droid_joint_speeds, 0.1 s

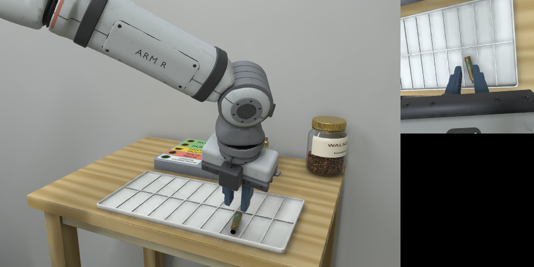R joints 12 7 111 28 57 -62, 527 -7 57, 21 35 -91, 60 -78 -17, 19. Torso joints 404. Camera 208 -501 355, 43 86 -29, 89 -45 0

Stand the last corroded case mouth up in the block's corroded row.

[0.07, -0.13, 0.36, 0.38, -0.45, -1.03, 0.82, 0.000]
